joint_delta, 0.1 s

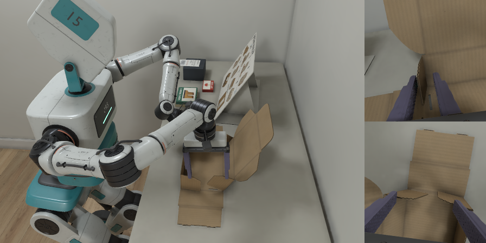R joints 112 28 -102 86 -74 87 -34, 513 -128 84, 7 1 -100, -100 0 -7, 112. L joints 108 28 -120 124 -148 77 -66, 551 102 39, 84 0 -54, 0 -100 0, 32. Torso joints 209. Base. Camera 548 -935 893, -11 80 -59, 99 12 -3

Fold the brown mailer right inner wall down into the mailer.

R503503484512506487504493 L531513531488642460428500 B500500500
